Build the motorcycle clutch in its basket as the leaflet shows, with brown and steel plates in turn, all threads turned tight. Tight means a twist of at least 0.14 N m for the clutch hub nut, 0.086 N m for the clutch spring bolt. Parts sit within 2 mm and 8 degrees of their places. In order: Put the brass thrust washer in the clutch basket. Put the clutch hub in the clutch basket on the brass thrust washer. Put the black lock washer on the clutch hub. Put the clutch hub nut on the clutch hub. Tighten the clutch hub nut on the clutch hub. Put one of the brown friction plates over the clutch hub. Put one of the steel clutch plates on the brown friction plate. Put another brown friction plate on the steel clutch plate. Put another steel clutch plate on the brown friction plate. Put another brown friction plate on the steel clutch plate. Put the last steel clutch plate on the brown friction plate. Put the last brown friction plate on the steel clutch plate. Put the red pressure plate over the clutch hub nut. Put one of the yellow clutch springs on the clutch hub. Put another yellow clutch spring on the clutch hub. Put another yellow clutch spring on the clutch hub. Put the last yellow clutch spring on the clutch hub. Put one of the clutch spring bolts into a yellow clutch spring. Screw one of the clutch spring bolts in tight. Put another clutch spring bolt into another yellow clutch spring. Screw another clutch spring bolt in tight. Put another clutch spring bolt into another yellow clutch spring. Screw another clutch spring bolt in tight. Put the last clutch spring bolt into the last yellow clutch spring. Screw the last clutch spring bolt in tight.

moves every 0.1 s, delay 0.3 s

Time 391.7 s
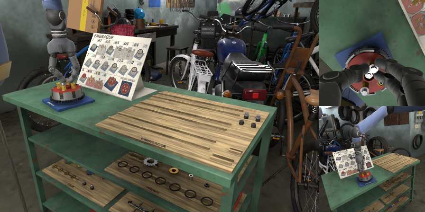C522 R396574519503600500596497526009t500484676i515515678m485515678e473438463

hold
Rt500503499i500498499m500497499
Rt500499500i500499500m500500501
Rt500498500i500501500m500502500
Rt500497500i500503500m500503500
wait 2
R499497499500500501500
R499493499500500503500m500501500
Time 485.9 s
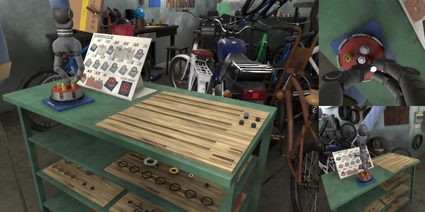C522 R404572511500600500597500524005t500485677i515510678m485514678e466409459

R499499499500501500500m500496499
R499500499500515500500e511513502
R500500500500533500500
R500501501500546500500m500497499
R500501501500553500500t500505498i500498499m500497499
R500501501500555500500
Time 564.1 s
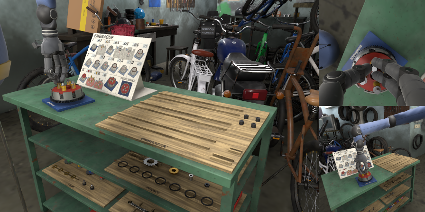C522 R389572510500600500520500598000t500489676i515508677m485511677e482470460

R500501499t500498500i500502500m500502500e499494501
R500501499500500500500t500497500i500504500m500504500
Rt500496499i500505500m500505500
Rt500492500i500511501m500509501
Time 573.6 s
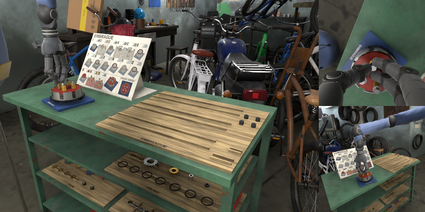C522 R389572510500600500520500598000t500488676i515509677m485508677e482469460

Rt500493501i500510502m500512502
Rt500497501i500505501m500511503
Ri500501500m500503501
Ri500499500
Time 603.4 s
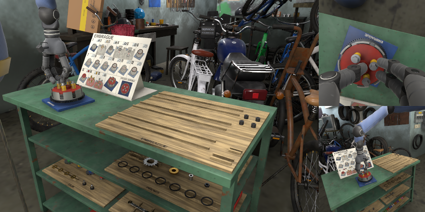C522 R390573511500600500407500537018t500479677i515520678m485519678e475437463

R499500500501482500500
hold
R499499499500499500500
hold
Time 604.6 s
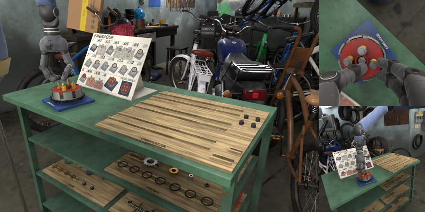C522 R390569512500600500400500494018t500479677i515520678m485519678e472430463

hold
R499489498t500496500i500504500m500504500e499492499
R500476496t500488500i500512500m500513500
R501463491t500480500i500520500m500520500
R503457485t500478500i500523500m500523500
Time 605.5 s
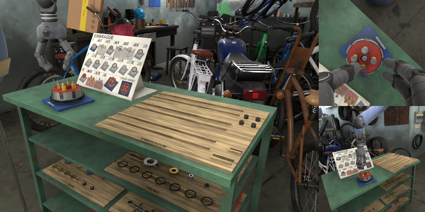C522 R391555508500600500400500494055t500460677i515538678m485538678e477419460

R505483478t500499500
R503488484
R501493492
R499497497
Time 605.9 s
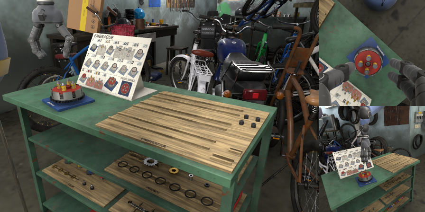C522 R395541496500600501400500494071t500453677i515546678m485546678e485409455

hold
hold
hold
hold
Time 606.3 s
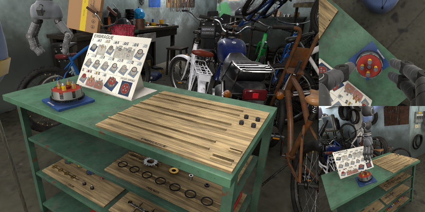C522 R396538493500600500400500494071t500452677i515546678m485546678e488407454

hold
hold
hold
hold
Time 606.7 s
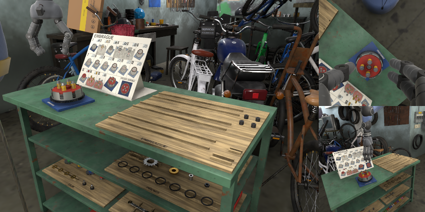C522 R396538493500600500400500494071t500452677i515546678m485546678e488407454

hold
hold
hold
hold
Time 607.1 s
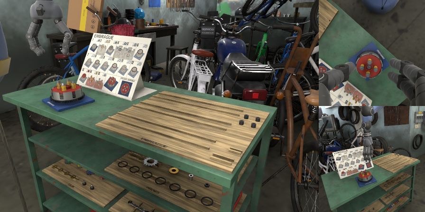C522 R396538493500600500400500494071t500452677i515546678m485546678e488407454

done
